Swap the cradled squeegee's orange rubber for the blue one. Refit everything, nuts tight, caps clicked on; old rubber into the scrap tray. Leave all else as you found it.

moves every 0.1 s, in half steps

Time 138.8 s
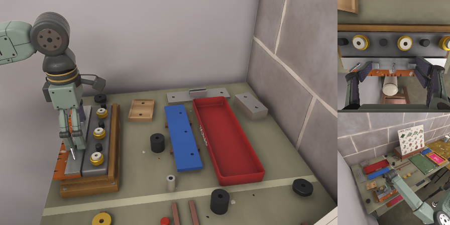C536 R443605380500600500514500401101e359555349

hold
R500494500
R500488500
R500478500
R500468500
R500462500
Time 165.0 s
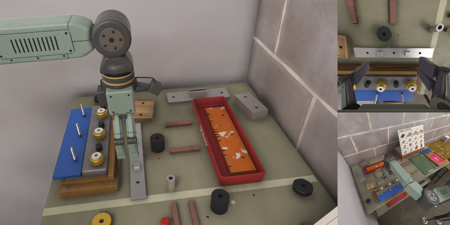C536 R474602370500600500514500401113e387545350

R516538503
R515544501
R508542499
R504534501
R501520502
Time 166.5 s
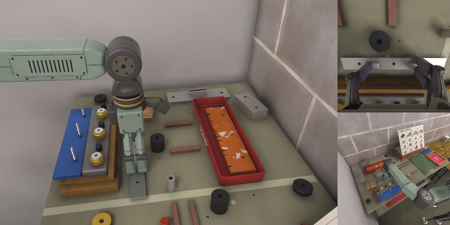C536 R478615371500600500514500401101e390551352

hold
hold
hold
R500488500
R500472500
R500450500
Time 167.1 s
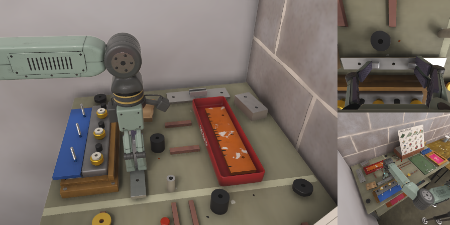C536 R478612371500600500514500401101e390550352

R500434500
R500426500
R496428499
R482438504
R461452511
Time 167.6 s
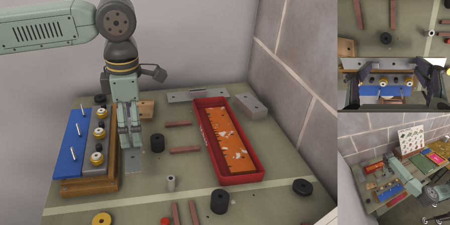C536 R476594371500600500513500401101e389542349

R427470521
R397484526
R382496531
R386504530
R417510522
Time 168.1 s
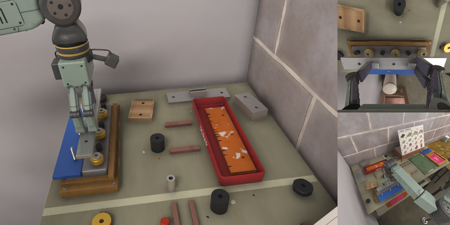C536 R450590378500600500513500401101e366540346

R446510514
R475510506
R494512502
R502510499
R502504499
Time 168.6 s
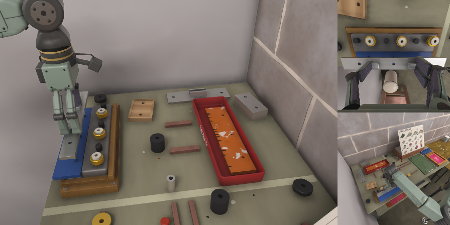C536 R443594380500600500514500401101e360541345

R500500500
hold
hold
R500502500
R499504498
R499506498
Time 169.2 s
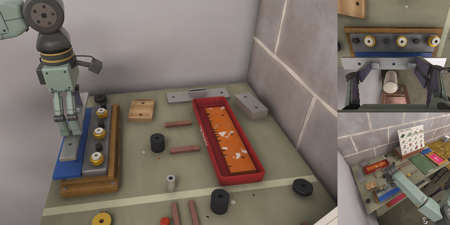C536 R443595380500600500514500401101e360542345

R500506500
R500508500
R500508500
hold
hold
R500500500
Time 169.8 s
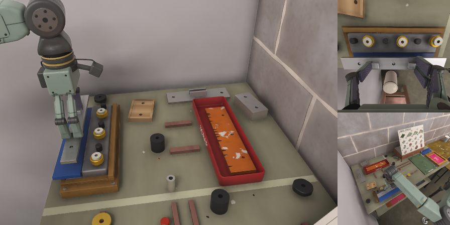C536 R443596380500600500514500401101e360543346

hold
R500500500
R500508500
R500518500
R500526500
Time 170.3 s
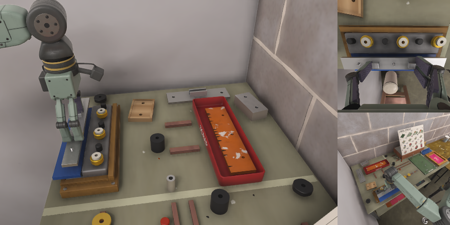C536 R443599380500600500514500401101e360544346

R500528500
R500524500
R500520500
R500514500
R500506500
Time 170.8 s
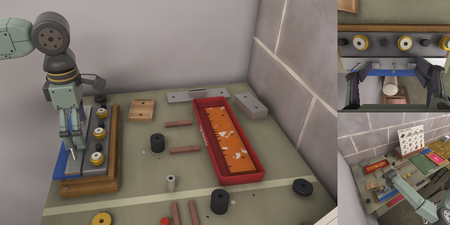C536 R443605380500600500514500401101e359546347

hold
hold
R500502500500500500510
hold
hold
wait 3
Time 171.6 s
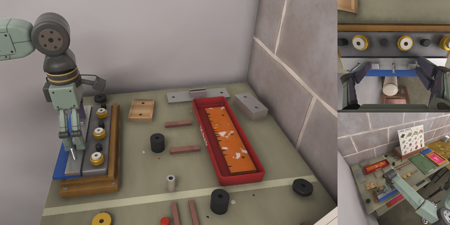C536 R443606380500600500513500401111e359547347

hold
hold
R500490500
R500474500
R500462500
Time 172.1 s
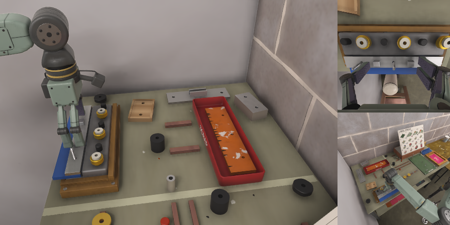C536 R443602380500600500513500401111e359546346

R500456500
R504460492500500500460
R513464481500500500460
R527474461500500500460
R544484437500500500460e520508510
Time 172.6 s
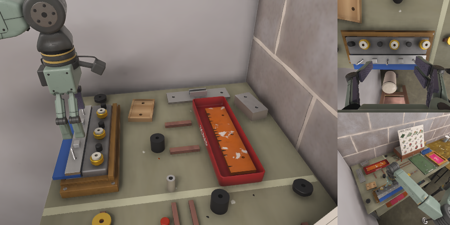C536 R447592374500600500514500401096e361540345

R554494423500500500460e529516516
R555504420500500500460
R547508432500500500460
R532508451500500500460
R519510475498500501464
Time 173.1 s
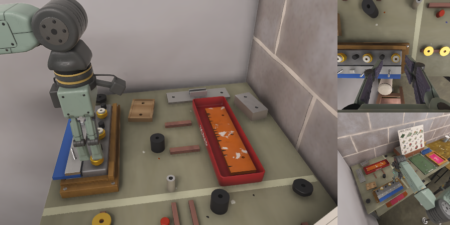C536 R459593356500600501514501401051e369541347

R508512491
R502510499499500498500
hold
hold
hold
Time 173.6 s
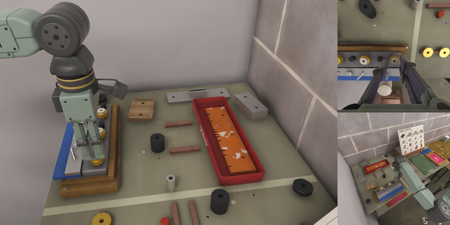C536 R459595356500600500514500401029e370542348

R500508500
R499516498
R499518498
R500514500
R500508500
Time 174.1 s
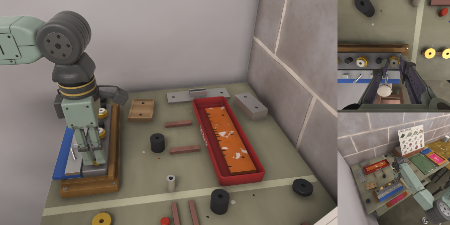C536 R459598356500600500514500401029e369543348

R500504500
hold
hold
R500500500500500500487
hold
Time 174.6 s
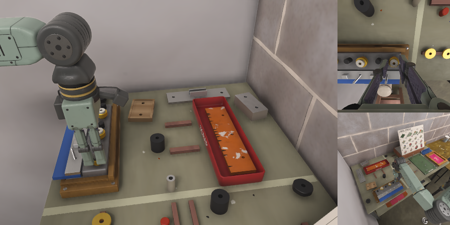C536 R459599356500600500514500401026e369543348

hold
hold
hold
hold
R500492500
R496482501
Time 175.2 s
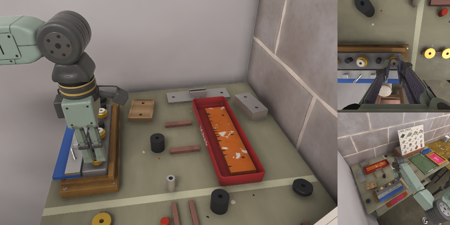C536 R459598356500600500513500401018e369543348

R473474507
R448474513
R437482515
R442494515
R465502510
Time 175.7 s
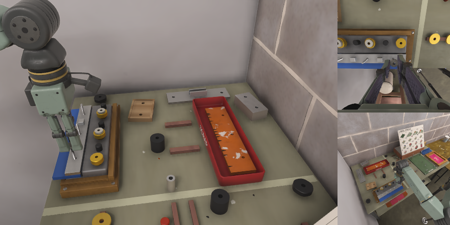C536 R446593359501600500514500401018e358542345

R489506504
hold
hold
hold
R500502500
R502504499
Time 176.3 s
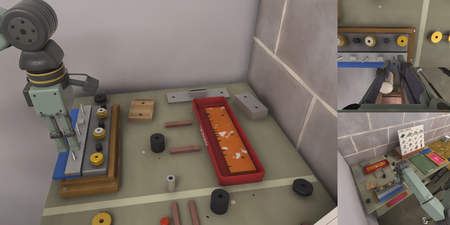C536 R445594359500600500514500401018e357542345

R501506497
R499508498
R498508501
R500508500
R500506500
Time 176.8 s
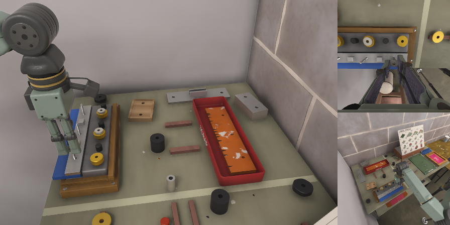C536 R445596359500600500514500401018e356543345

hold
hold
hold
R500512500
R500522500
R500528500
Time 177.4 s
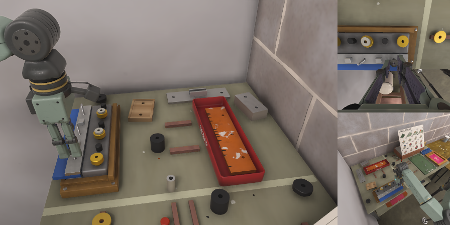C536 R445599359500600500514500401018e356545345

R500526500
R500520500
R500512500
R500506500
hold
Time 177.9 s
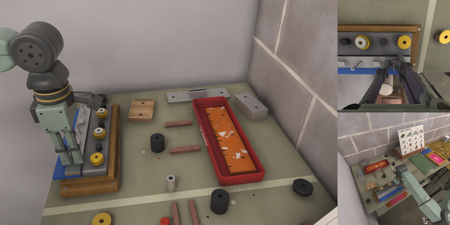C536 R445603359500600500513500401018e356547346

hold
R500500500500500500510
hold
hold
hold
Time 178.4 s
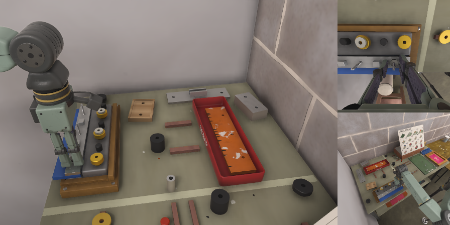C536 R445603359500600500513500401028e356546346

R500498500
R500486500
R500472500500500500508
R500460500
R506458498
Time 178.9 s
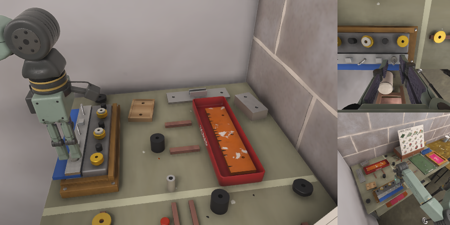C536 R445597359500600500514500401028e356544345

R528470495
R551484487
R560500484
R559512486
R535518492
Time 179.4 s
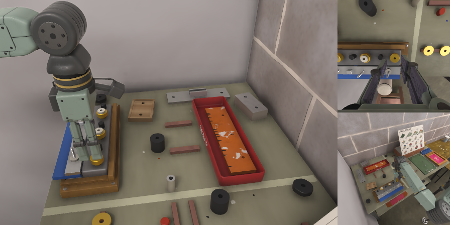C536 R459595356500600500513500401036e368541347

R511518496
R500512500
hold
hold
hold
R500508500
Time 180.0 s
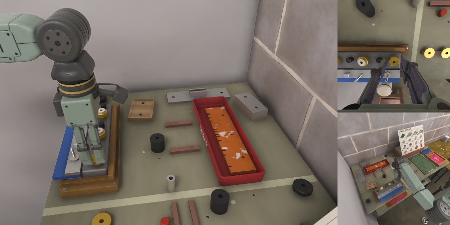C536 R459597356500600500513500401036e369543348

R500518500
R500518500
R498512501
R498508501
hold
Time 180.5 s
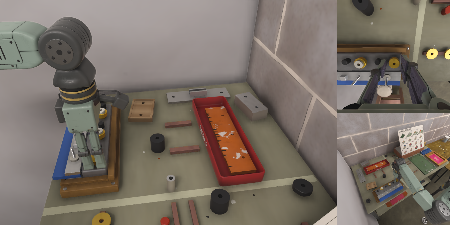C536 R459601356500600500513500401036e369544349

hold
R502500499500500500479
hold
R500500500
hold
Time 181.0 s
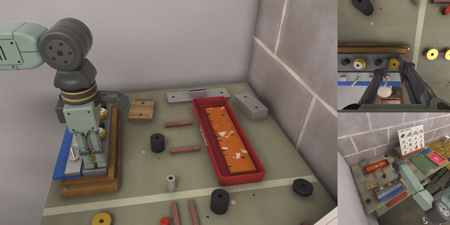C536 R459601356500600500513500401027e369544349

hold
hold
hold
hold
R500490500
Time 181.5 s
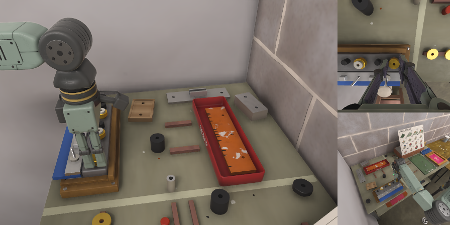C536 R459601356500600500513500401026e369544349

R500478500500496500500
R500468500500482500500
R500462500500464500500e504496499
R496464501500432500500e502498499
R491470503498402501500e496486493
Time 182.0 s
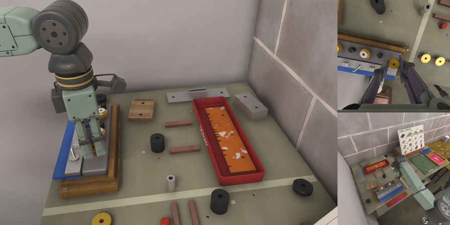C536 R459594356500600500533500406026e369542348

R482478504500390500500e487492494
R476490504500390500500e479498494
R475496506500388500500e475502496
R475498506498390501500e478492491
R474498505498390501500e479500494
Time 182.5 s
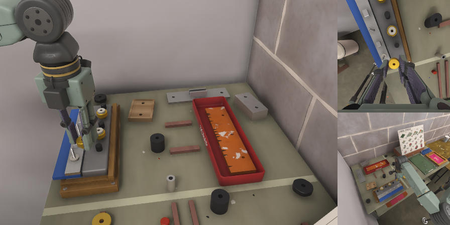C536 R453590357500600500600500491026e364540346

R472498505501388502500e477498493
R473502507501390502500e475506496
R475502506500388500500e476498491
R482502504500390500500e482480485
R488500502500392500500e489494493
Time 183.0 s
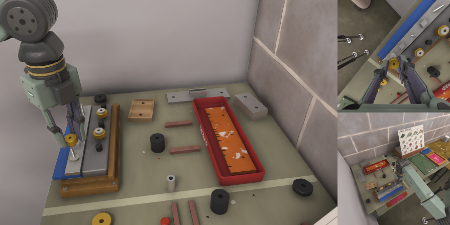C536 R446590359500600500557500582026e358539343

R494504502500416500500e494504500
R498508501500448500500
R500506500500474500500
hold
R500502500
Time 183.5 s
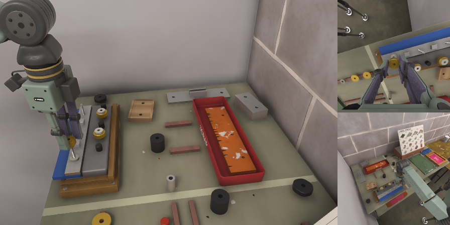C536 R445591359500600500515500599026e357539343

hold
hold
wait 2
R502502499
R502506499
R500508500
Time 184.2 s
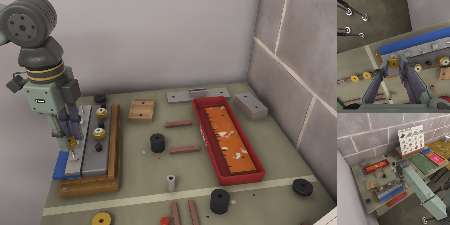C536 R445593359500600500515500599026e357539343

R500508500
R500508500500498500500
hold
hold
hold
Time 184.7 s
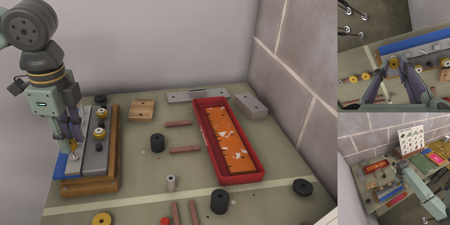C536 R445594359500600500514500599026e357539343

R500510500
R500518500
R500520500
R500516500
R500512500
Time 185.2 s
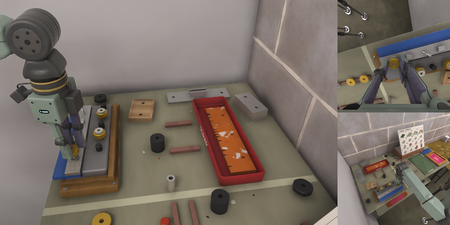C536 R445598359500600500514500599026e357541344

R500510500500508500500
R498506501500548500500
R498504501500588500500
R498504501500606500500e499542515
R498504501500610500500
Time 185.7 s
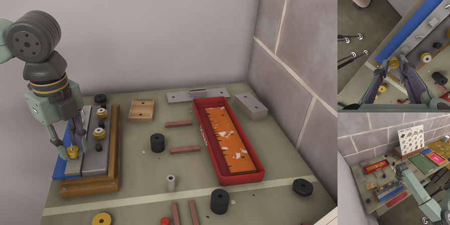C536 R445599359500600500572500570026e356547346

R498504501500612500500
R500502500500612500500
R500502500500612500500
R500502500500612500500e499510503
R500502500500614500500
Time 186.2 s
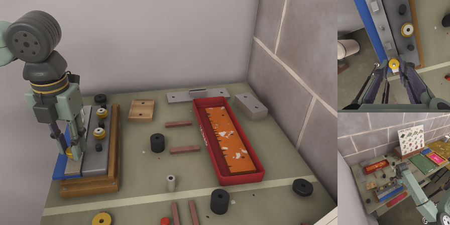C536 R445599359500600500596500471026e357553348

R500502500500610500500e497498499
R500502500500610500500e497492497
R500502500500610500500
R500502500500610500500e500500500
R500502500500612500500e499494498
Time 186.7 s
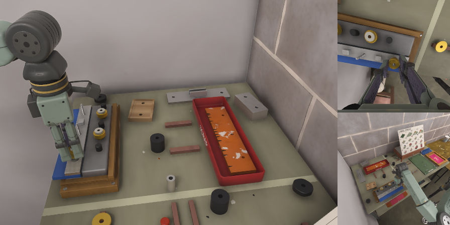C536 R445599359500600500523500403026e357553348

R500502500500610500500
R500502500500610500500e499496498
R500502500500612500500
R500502500500612500500e503508503
R500502500500608500500e499494498
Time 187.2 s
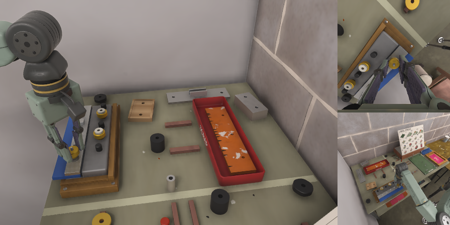C536 R446599359500600500427500432026e357554349

R500500500500610500500
R500500500500612500500e497496499
R500500500500612500500e499492498
R500500500500610500500
R500500500500610500500e500500500
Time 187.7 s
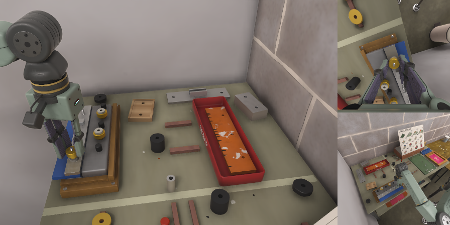C536 R446599359500600499404500529026e357554349

R500500500500610500500e495494497
R500500500500612500500
R500500500500612500500
R500500500500604500500
R500500500500564500500
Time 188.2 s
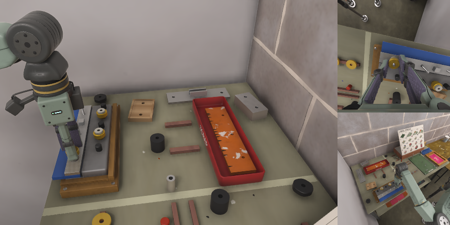C536 R445599359499600500466500594026e358558350

hold
hold
hold
R500500500500450500510
R500500500500400500506
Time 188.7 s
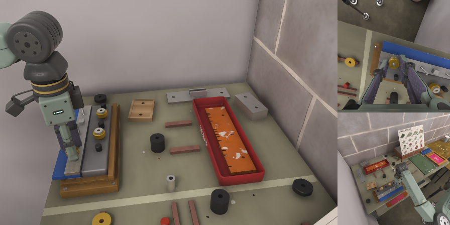C536 R445599359499600500451500587030e358558350

R500500500500384500500
R500500500500382500500
R501500502500382500500
R500500500500382500500e493460485
R500500500502382499500
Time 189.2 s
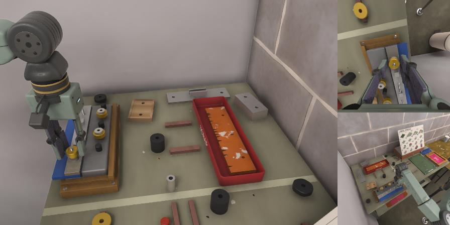C536 R446599359500600500400500495032e357548347

R500500500500382500500
R500500500499384498500e498486494
R501500502500384500500e497494497
R500500500500382500500e498504501
R500498500500380500500e500500500
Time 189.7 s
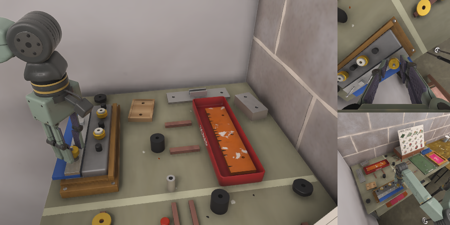C536 R445599359500600500462500408032e357544345

R500500500500384500500e499506503
R498500501500384500500e500500500
R500500500500382500500e498504501
R500500500500384500500e500500500
R500500500500380500500e499496498
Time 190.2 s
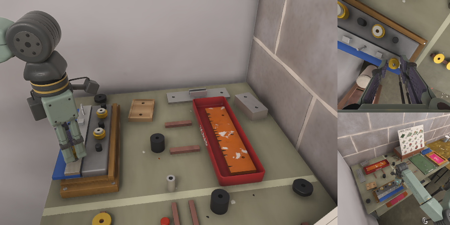C536 R445599359500600500556500417032e356544345

R500500500500380500500e499496498
R499500498500384500500e500502500
R499500498500382500500e501504502
R500500500500384500500e501502502
R500500500500384500500e498502501
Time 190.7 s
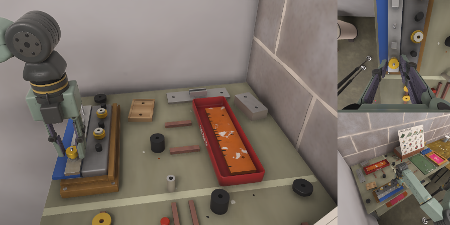C536 R445599359500600500597500526032e356544345

R500500500500382500500e501490496
R500500500500398500486e501504502
R500500500500480500500
R500502500500570500500e503538514
R500500500500610500500
